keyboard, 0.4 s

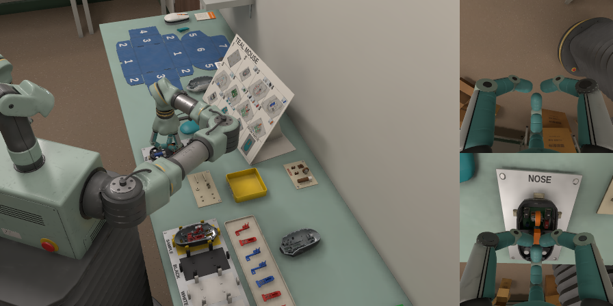R -201 1130 1180, -2 100 -3, -14 -3 -99, 8, tips 0 -13 132, 11 7 132, -8 5 130. L -696 1043 1184, 0 100 0, 93 -1 -37, 14, tips 0 15 132, 13 -8 132, -13 -7 133. Base. Camera 1175, 1 70 72, 100 -1 0

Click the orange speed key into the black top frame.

R> a1 f4 x4 thumb 0 1 0 index 0 -1 1
